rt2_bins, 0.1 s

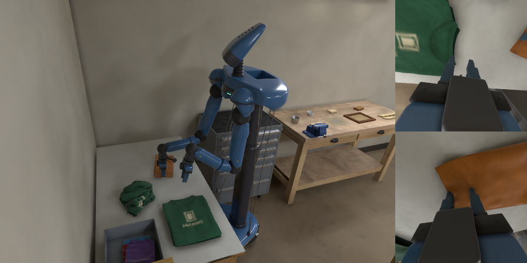R 507 -82 15, -1 -4 -100, -17 -98 4, 39. L 406 188 162, 20 0 -98, 0 -100 0, 32. Base. Camera 669 1450 1206, -23 -85 -48, -97 25 3

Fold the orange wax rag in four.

0 128 129 128 127 128 128 157 128 128 128 128 128 128 169 128 128 128
